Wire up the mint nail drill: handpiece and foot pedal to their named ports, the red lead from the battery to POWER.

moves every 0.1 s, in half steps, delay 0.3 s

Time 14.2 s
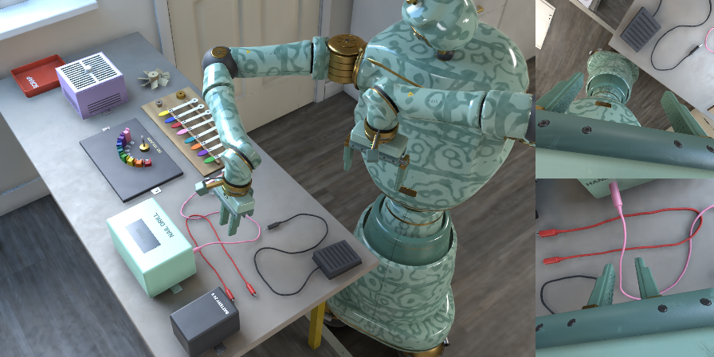C546 R479779481483598488444501583029e470710556 L557732480500600501414499552110e620661446

R586522547504504493500e500500492
R567520535504504495500
R547514523
R524506511
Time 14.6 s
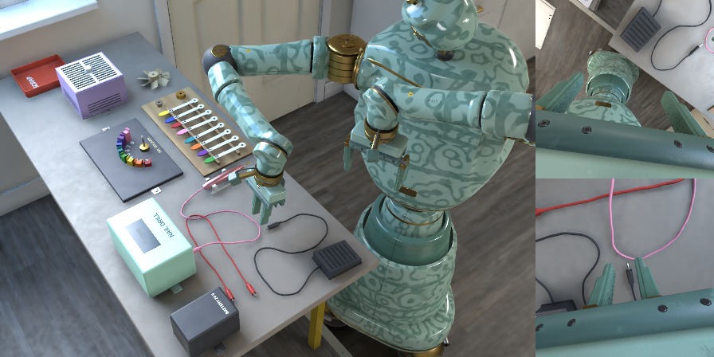C546 R498781492486599491447500585029e470710558 L557732480500600501414499552110e620661446

R508502507
R501500503
hold
R500502500500502500492
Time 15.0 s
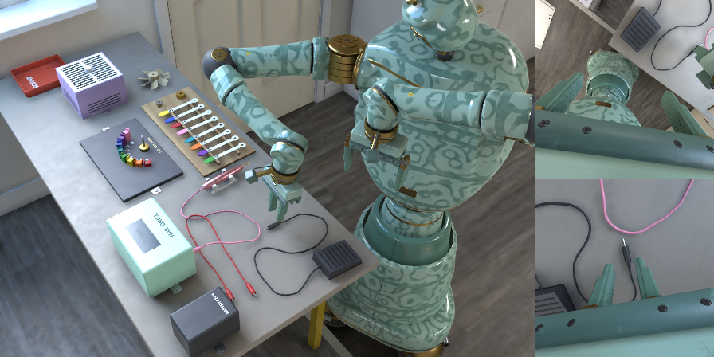C546 R506784496488599492449500586029e470710556 L557732480500600501414499552110e620661446

R500514500500500500500
R497530501
R495542503500498500500
R495544503
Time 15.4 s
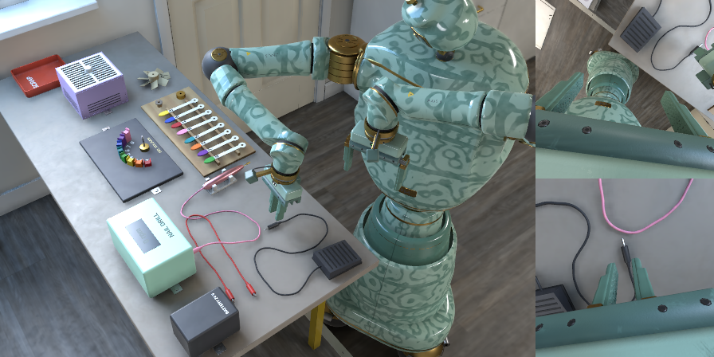C546 R506784496488599493449500586021e470710556 L557732480499600501414499552110e620661446

R496536499
R498524499
R498510499
R500502500
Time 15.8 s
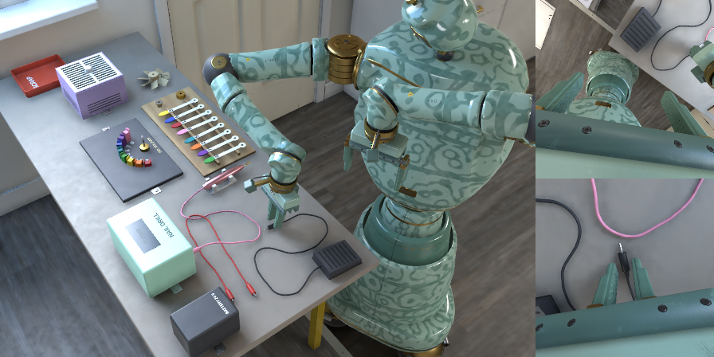C546 R505793497488599493448500586021e470714556 L557732480500600501414499552110e620661446

hold
R502498501500500500479
hold
hold
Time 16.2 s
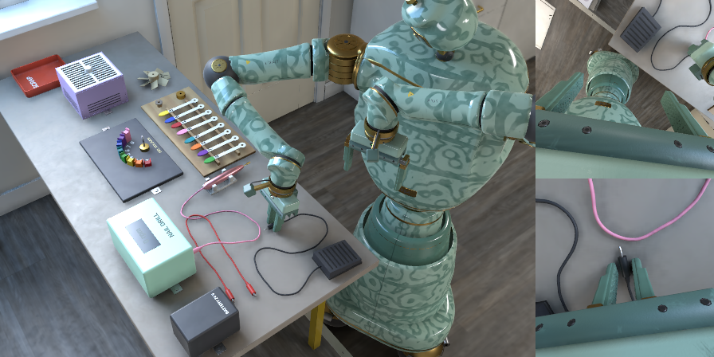C546 R505795496488599493448500586021e470716555 L557732480499600501414499552110e620661446

hold
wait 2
R496486501
R489470501500498500500
R483448501
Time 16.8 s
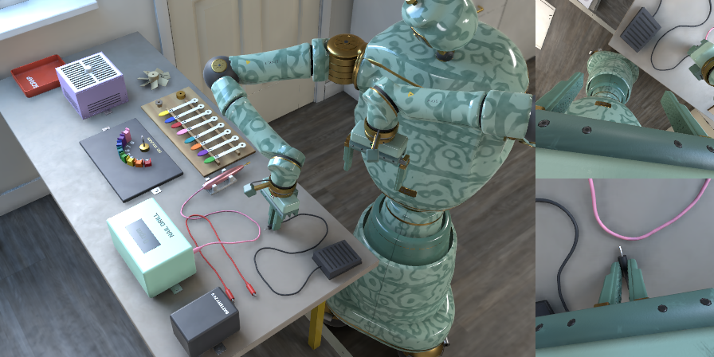C546 R505795496488599493448500586011e470716555 L557732480500600501414499552110e620661446

R474432502
R455430503502498501500
R435438501
R418454502501498498500
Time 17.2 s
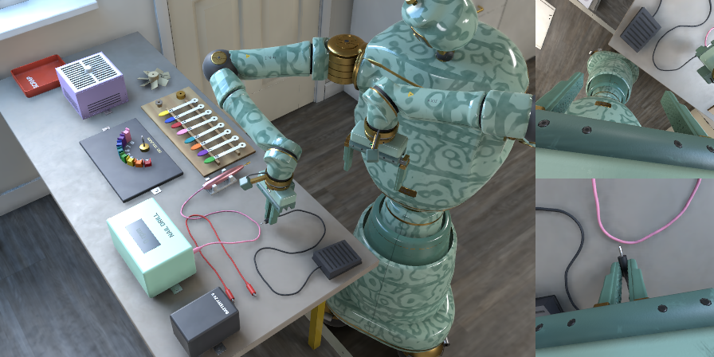C546 R502787496488599492447500585011e470713558 L557732480500600501414499552110e620661446

R405468504501496498500
R396480506
R394492505501496503500
R394502505
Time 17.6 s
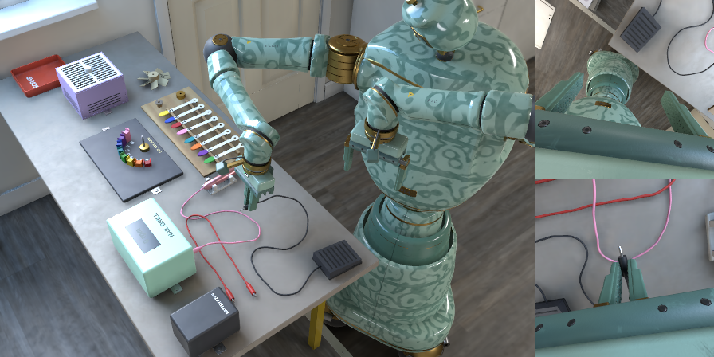C546 R487776497489599492446501584011e470708567 L557732480499600501414499552110e620661446

R394508503499496502500
R399520502
R407532503499498502500
R430542502499496502500e498508480
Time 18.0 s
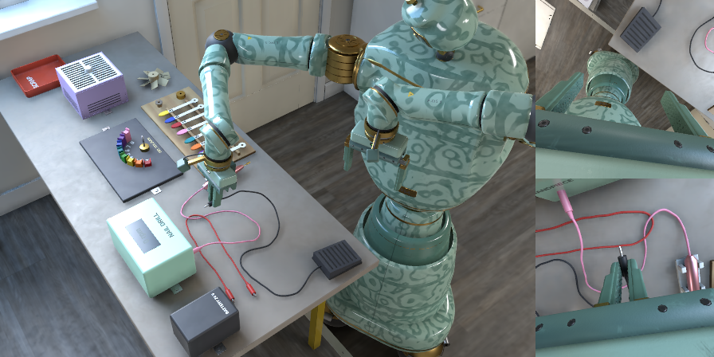C546 R464774497489599493443500582011e471709573 L557732480499600501414499552110e620661446

R458546500
R481540500
R496530499
R501516498
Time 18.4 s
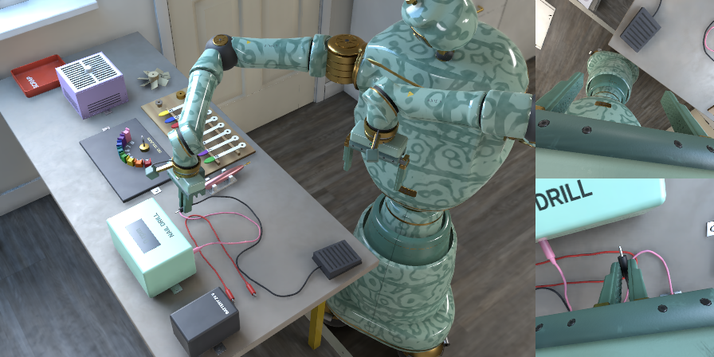C546 R447782497490599492441501581011e470711571 L557732480499600501414499552110e620661446

R502504501500498500500
hold
hold
hold
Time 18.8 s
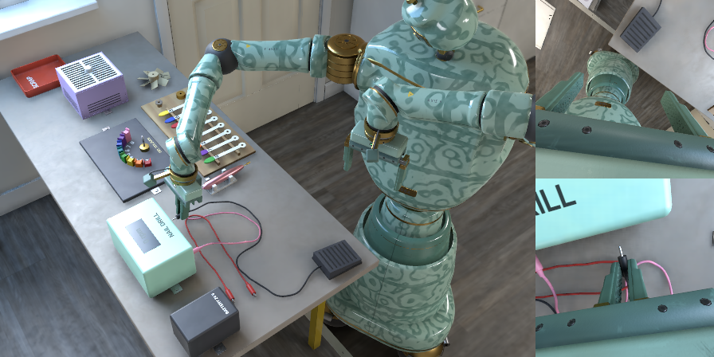C546 R445787497489599492441500581011e470712569 L557732480500600501414499552110e620661446

hold
R494500500
R485500502
R480498502
R481498500
R484498497502502501500
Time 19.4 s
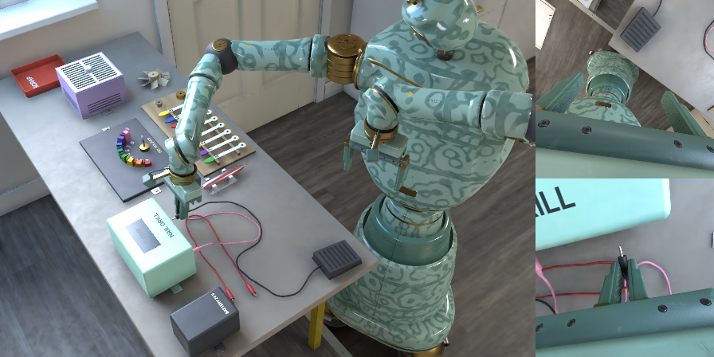C546 R444787497489599492441500580011e470712569 L557732480499600501414499552110e620661446

R489500495
R494500494
R493498496
R493498496
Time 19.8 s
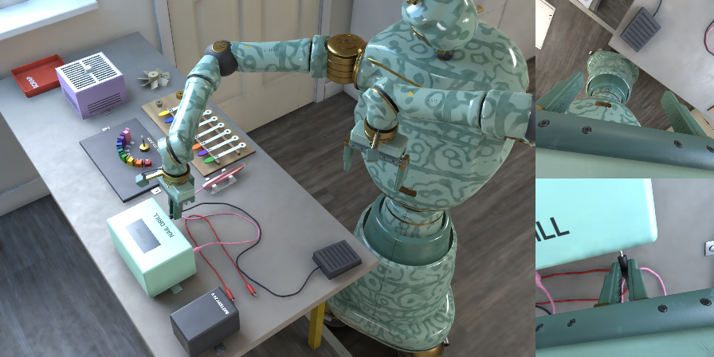C546 R440787497489599492441500581011e470713568 L557732480499600501414499552110e620661446

R494498494
hold
hold
hold
